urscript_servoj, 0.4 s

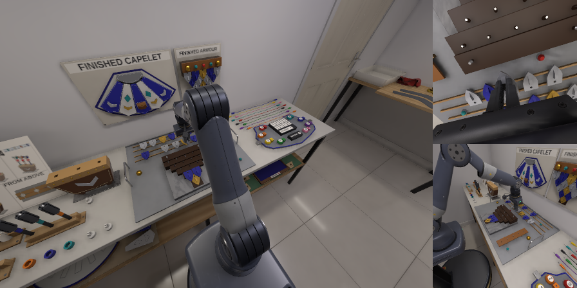R joints 3 44 71 1 57 -2, 617 -22 96, 14 0 -99, 2 100 1, 7. Torso joints 468. Base. Camera 12 115 675, 61 -33 -72, -48 -88 0
servoj([0.0450, 0.7699, 1.2308, 0.0127, 0.9995, -0.0345])
rq_move(238)
set_torso([0.468])
set_base([0.000, 0.000, 0.0000])

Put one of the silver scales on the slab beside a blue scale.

servoj([0.0551, 0.5328, 1.6099, 0.0156, 0.8654, -0.0474])
rq_move(244)
set_base([0.000, 0.000, -0.0001])
